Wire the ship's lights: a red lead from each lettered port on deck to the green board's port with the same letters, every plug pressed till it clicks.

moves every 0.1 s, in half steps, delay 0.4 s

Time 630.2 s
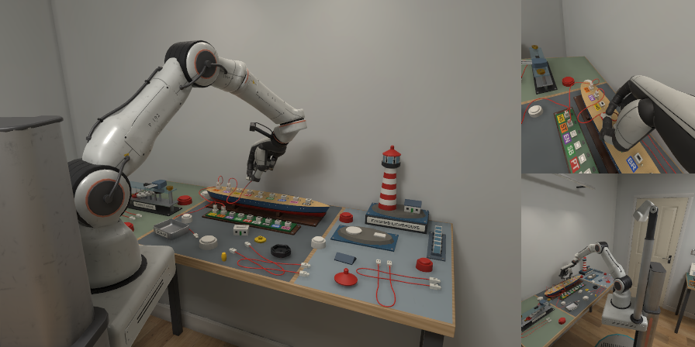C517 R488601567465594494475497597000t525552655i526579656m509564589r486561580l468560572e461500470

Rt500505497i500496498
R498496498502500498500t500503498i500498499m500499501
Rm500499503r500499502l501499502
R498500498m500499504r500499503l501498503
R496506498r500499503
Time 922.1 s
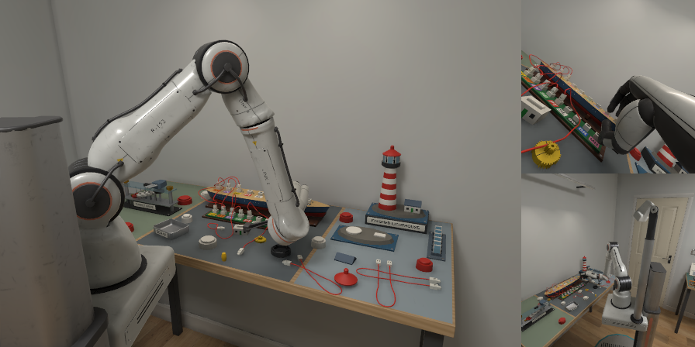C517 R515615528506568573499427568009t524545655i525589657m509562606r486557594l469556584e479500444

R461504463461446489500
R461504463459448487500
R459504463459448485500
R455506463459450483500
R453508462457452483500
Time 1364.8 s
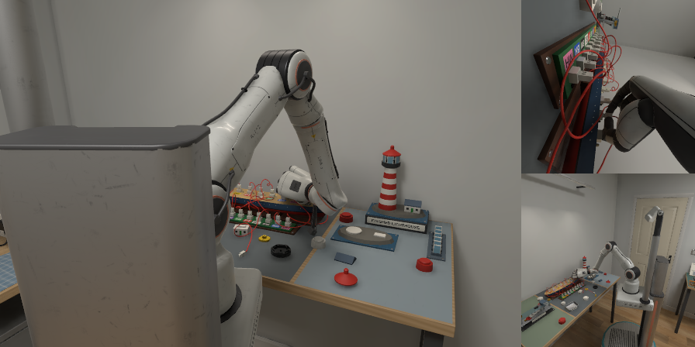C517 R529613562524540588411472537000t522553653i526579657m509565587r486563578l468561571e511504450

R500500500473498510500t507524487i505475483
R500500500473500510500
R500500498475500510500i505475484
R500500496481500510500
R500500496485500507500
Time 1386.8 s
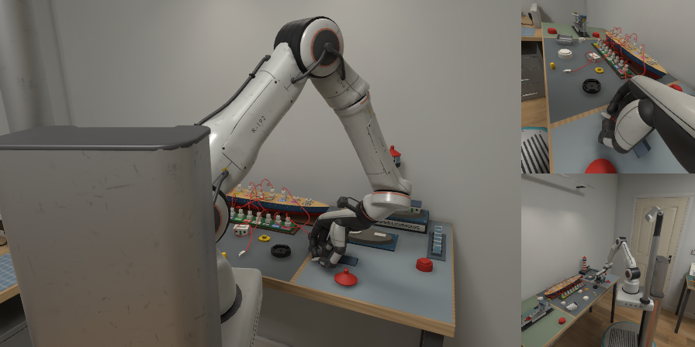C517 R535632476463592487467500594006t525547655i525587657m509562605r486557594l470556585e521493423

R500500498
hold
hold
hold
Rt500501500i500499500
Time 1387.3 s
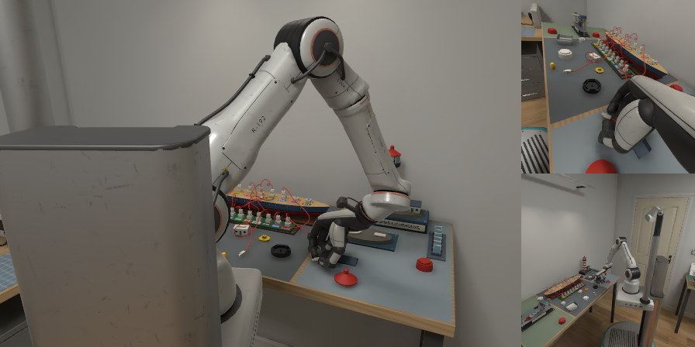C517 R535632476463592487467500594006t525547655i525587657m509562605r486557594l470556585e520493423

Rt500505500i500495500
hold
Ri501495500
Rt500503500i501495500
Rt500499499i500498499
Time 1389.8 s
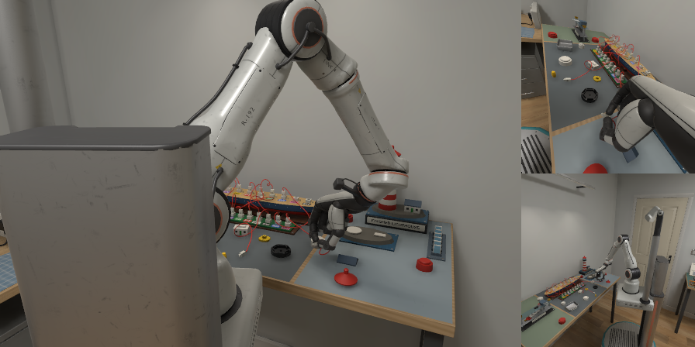C517 R535618477469595490466499594000t524553654i526580657m509563595r486559585l469558577e512485419

R498448600504514500500m500501497r500501497
R498460606504516504500t500505498i501495497m500501497l500501498
R501474612505518508500i501494497m500501498r500501498l500501498
R501488612503522510500
R501504614501522512500m500500499r500501499
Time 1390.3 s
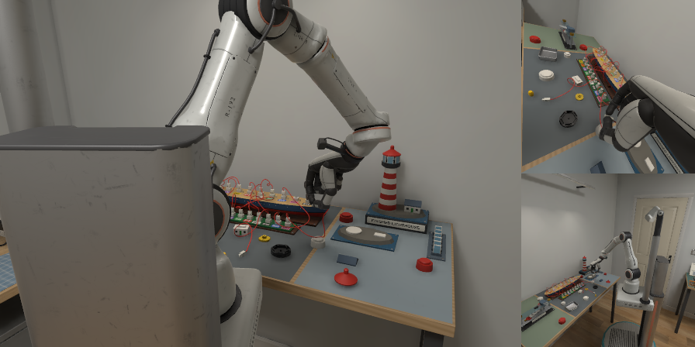C517 R535597497478598496471497596000t525553654i526580657m509563593r486560582l469558575e498477416

R501518614501522514500
R500536606501522514500
R500552602499522514500
R500564582499516512500
R500568556499510508500
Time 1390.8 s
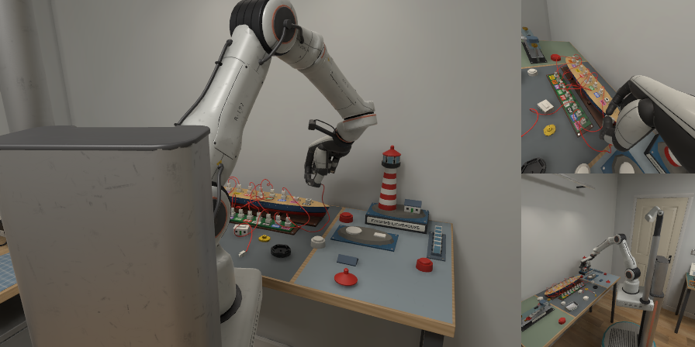C517 R535593528470595500489496599000t525553654i526580657m509564590r486561580l469559572e501482428

R502560532498506504500
R501548516500502502500
R500530504
R500512498
Rt500504498i501495497r499500499
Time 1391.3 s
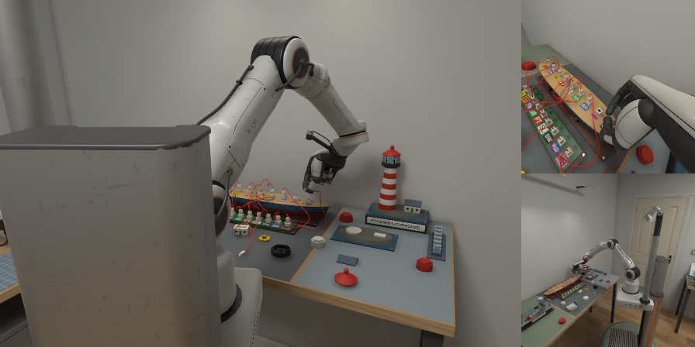C517 R535608551459591501503500600000t525553654i526580657m509564589r486561580l469559572e509498445

Rt500502499i501497498
Rt500501499i500498498m500499502r500499501l501499501
Rm500499503r500499503l501499503
Rt500501500m500499504r500499503l501499503
Rr500499502
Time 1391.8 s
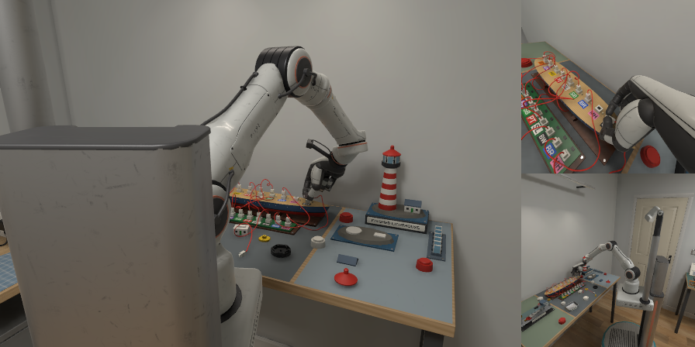C517 R535614552458591501503500600000t525553654i526580657m509564589r486561580l469559572e511503449

R498494498
R498478496
R497456492504500498500
R495434484506498494500
R490424471505496490500t500502499m500500501r500500501l501499501
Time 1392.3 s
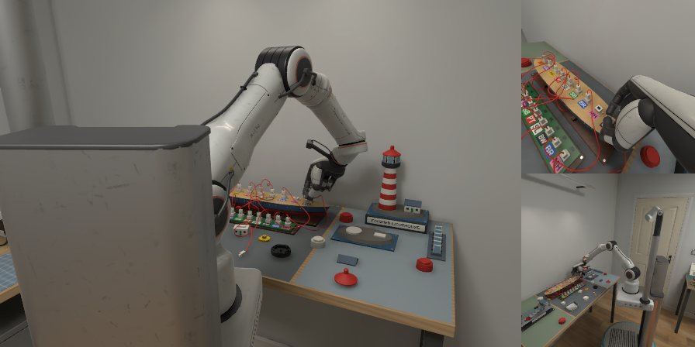C517 R535614552459591502503500600000t525553654i526580656m509562593r486559583l469558575e511503448

R482422447505488484500i501497499
R474434424504478478500t500503499i501496499m500500499r500501499l501500500
R467460406500470476500m500501497r500501497l500501498
R464492400496466476500t500504498i500495498m500501497
R466520400492464479500t500505498m500501497r499501497l500501498
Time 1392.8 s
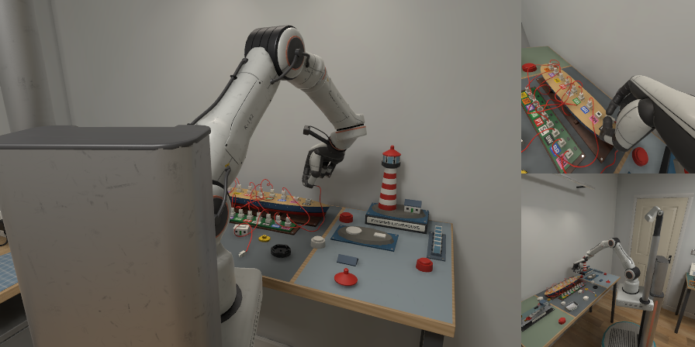C517 R534599548464593505501495600000t525553654i526580656m509562594r486559584l469557576e506494442

R468542404489464483500i501495497l500501498
R471562414487466489500
R476574422486470495500m500500499r500501499
R481586431484476501500
R484592443484482503500
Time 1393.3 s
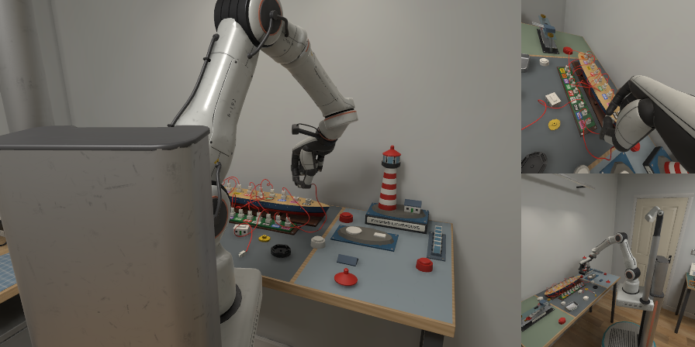C517 R526595522486599497472499596000t524553654i526579657m509564590r486560581l469559573e494479426

R487586461484488505500
R492572477487494507500
R497556488490498507500
R497542492494500504500t501506498i501494497
R500526498
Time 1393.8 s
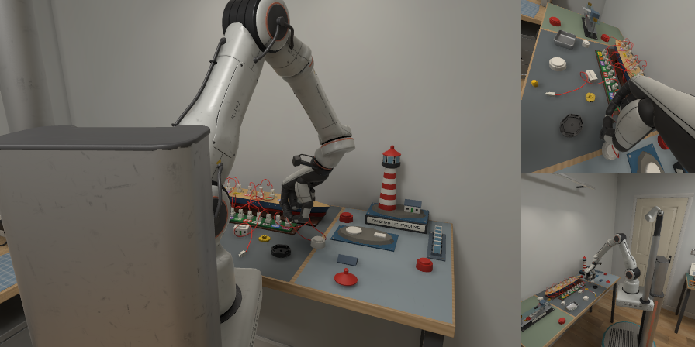C517 R521617503490598482451510586000t524553654i526579657m510564589r486561580l469559572e498481429

R500518498t501504499i501495498
R498512498t500502499i500497498m500500502r500499501l501500501
R498508498m500499503r500499502l501499502
R498506498t500503499i501496498m500499504r500499503l501499503
Rr500499503
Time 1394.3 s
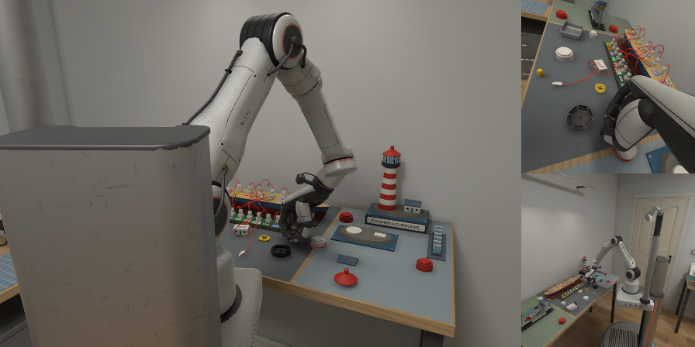C517 R520630501486596476449514585000t525553654i526579657m510564589r486561580l469559572e504489436

R500500498
hold
Rt500504499i500495498r500500499
Ri501495497m500501498r500501498l501500498
R498502500t500505498i501494497m500501497r500501497l500501498
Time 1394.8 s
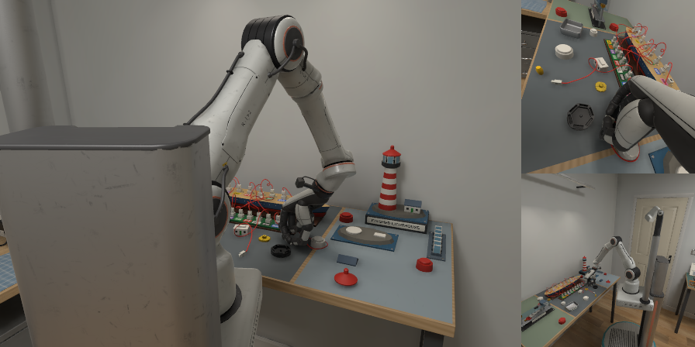C517 R520632500486596476449514585000t525553654i526579657m510563593r486560583l469558575e505490437

Rt500506498i501493497r500501497l500501498
R498502502m500500498
R496504504
Rl501500499
R496504502
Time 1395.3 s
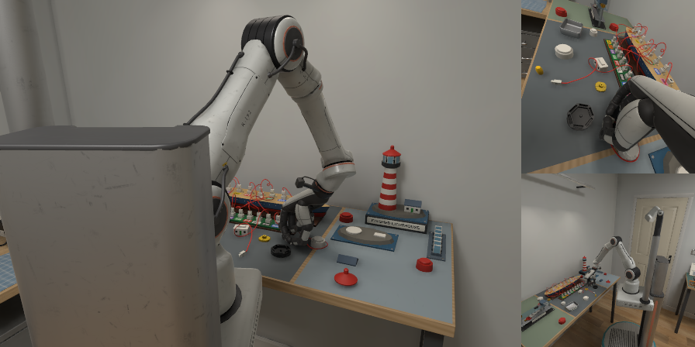C517 R520632501486596476449514585000t525553654i526579657m510564591r486560581l469559574e505490437

hold
hold
Ri501494496r499501499
R498502500t500505498i501496497m500500501r499500501l500500501
R498500500t500501499i500501498m499501505r500497504l501499502
Rt500496500i500506499m499499512r500499507l501498507
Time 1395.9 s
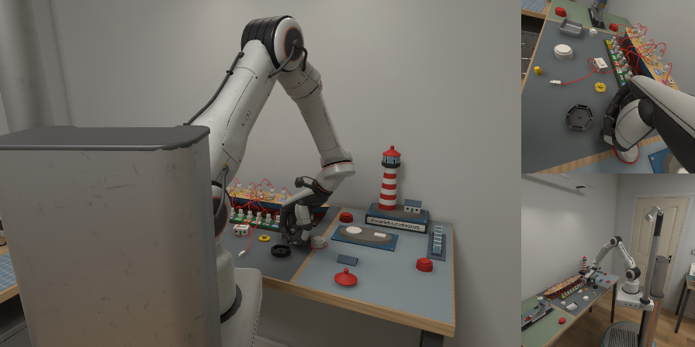C517 R520632501486596476449514585000t525553654i526579657m510564590r486560580l469559572e505490438

R498500498t499494501i499507500m499498513r500498511l501497510
Rt499493501m500499509
R500498498500500502500t500497500m500500504r500498505l501499505
R506496500503504510500m500500502r500500502
R514498501506510520500
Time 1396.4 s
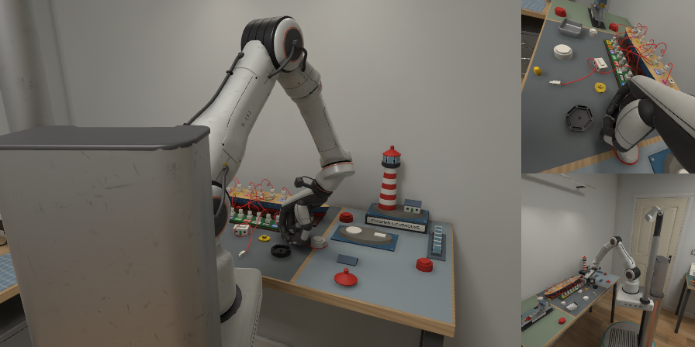C517 R519632502486596476449514585000t525551654i526583656m509562599r486559586l469557577e505490438

R518500501508514525500r500500501
R516500501508512523500
R508500501505508514500
R502500498500502506500
hold
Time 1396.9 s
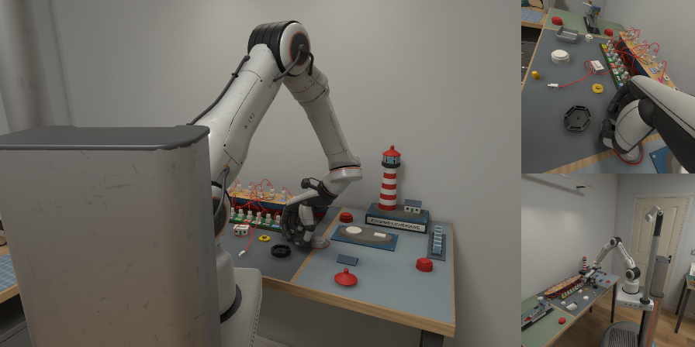C517 R521632502476595480452506588007t524547654i525587657m509561605r486557593l470555584e508492438

hold
hold
hold
R498490500
R500480500500502498500
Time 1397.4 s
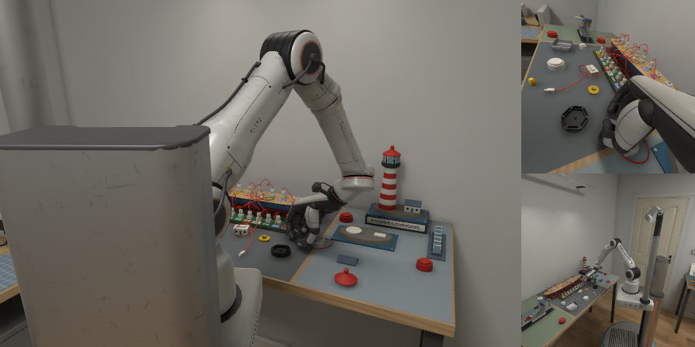C517 R522632502466593484456500590007t524547654i525587657m509561605r486557594l470555585e514496438

R506480500502506494500
R514484499505512490500
R516486499505514488500
R516486501505514488500
R516492501505512488500
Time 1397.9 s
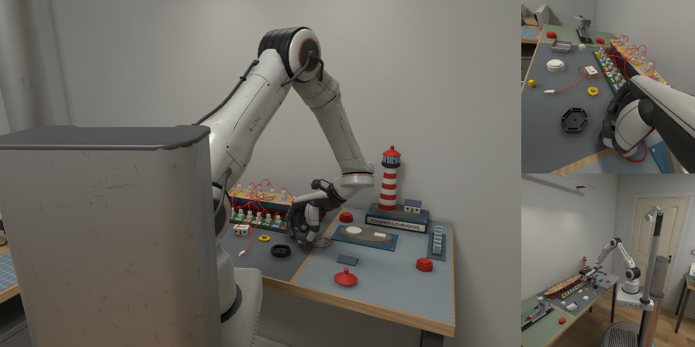C517 R522630503467593484457500590007t524547654i525587657m509561605r486557594l470555585e513495437

R518496501505512486500
R518498501505514486500
R516498499505512488500
R508498499503508492500
hold
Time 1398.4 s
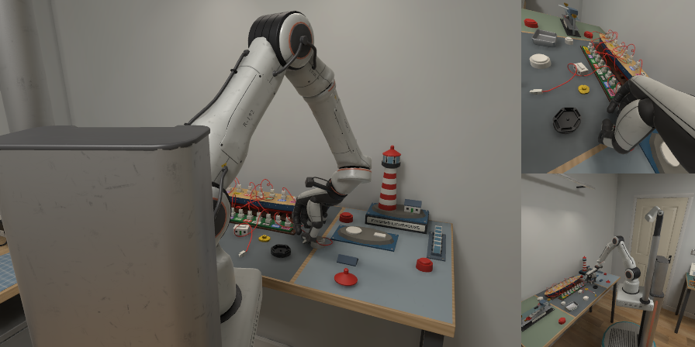C517 R528627504476597492469500595007t524547654i525587657m509561605r486557594l470555585e509489432

hold
hold
R500498498
hold
hold
